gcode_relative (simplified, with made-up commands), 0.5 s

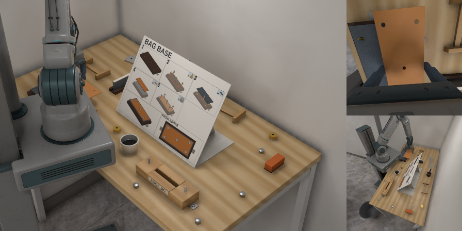R 171 393 63, 0 0 -100, 95 31 0, 98. Base. Camera -165 -1284 1202, 33 72 -62, 91 -41 0

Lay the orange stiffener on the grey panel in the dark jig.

G91 G1 X-50.3 Y-35.8 Z-2.9 A0.0 B0.0 C0.0 S94.0
